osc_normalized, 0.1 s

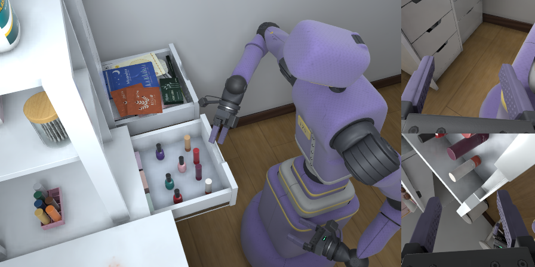R 310 -156 727, 54 55 -64, -57 -33 -75, 58. L 154 143 580, 54 -81 -22, -83 -50 -24, 68. Camera 557 444 1610, -19 -58 -80, -95 32 -1

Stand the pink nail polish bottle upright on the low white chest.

[0.042, -0.003, 0.043, -0.073, -0.015, 0.070, -0.59, 0.000, 0.000, 0.000, 0.000, 0.000, 0.000, -1.00]
